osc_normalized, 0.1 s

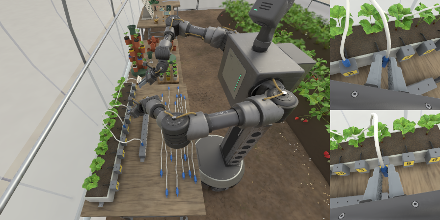R 645 -208 223, 78 3 -63, 4 -100 0, 12. L 701 1 178, 68 -38 -63, -49 -87 0, 12. Base. Camera 474 627 884, 1 -66 -75, -100 3 -4

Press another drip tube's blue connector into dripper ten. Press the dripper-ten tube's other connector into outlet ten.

[-0.001, 0.000, -0.008, -0.001, -0.008, -0.012, 1.00, 0.000, 0.002, -0.046, -0.003, -0.007, 0.006, 1.00, 0.000, 0.000, 0.000]
